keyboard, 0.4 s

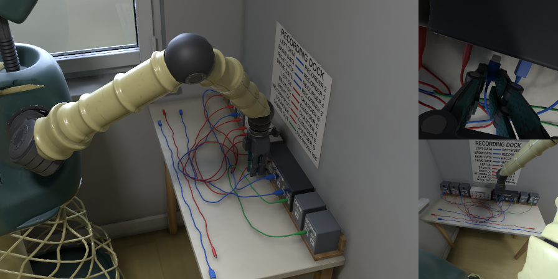R 159 1080 1326, 0 100 0, 26 0 -96, 15. Base. Camera 1904, 0 59 81, 100 0 0

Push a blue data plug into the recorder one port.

> d9 w3 x7
